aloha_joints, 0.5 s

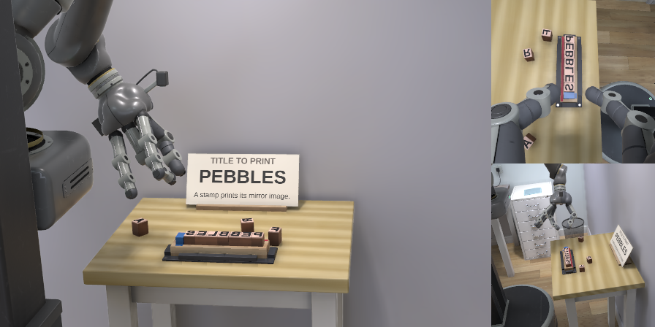R joints 41 40 50 131 127 -81 90, 440 -134 164, -5 -59 -81, -100 3 4, 33, tips 0 -29 176, 30 126 155, 0 27 178, -30 126 155. Torso joints 809. Camera -920 -499 587, 95 16 -29, 16 -99 -3
[0.708, 0.698, 0.873, 2.281, 2.212, -1.419, 1.579, 0.21, 0.000, -0.029, 0.176, 0.030, 0.126, 0.155, 0.000, 0.027, 0.178, -0.030, 0.126, 0.155, 0.809]

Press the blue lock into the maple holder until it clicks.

done
